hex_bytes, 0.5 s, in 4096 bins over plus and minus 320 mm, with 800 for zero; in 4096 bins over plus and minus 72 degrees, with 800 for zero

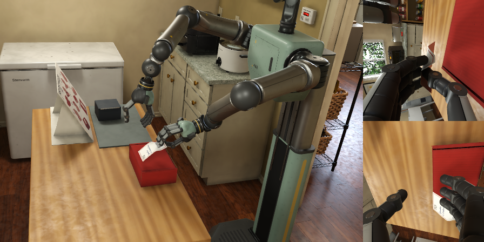R -127 733 1435, -22 97 -8, 92 24 32, 56, tips 0 -37 145, 23 36 146, 0 36 146, -23 36 146. L -14 785 1366, -89 34 -31, 32 94 11, 0, tips 0 6 144, 23 -2 145, 0 -8 146, -23 -3 145. Base. Camera 1821, 4 45 89, 100 -9 0

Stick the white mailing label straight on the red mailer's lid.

7DD8478267C08028008D98008008008008008008008008008008008009C88C88358337FC804FFF800800800800800800800800800800800800800800800
